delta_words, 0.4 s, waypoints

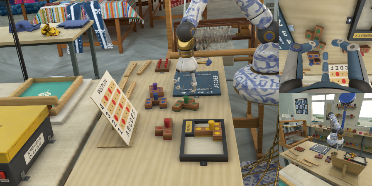R 146 615 1389, 0 100 0, -63 0 -78, 40, tips 0 -28 146, 24 14 146, -24 14 147. Base. Camera 727, -4 40 91, 99 10 0

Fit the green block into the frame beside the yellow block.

R left 11 down 19 away 44 tipaway 0 open 1t500500500i500500500m500500500 B500500500
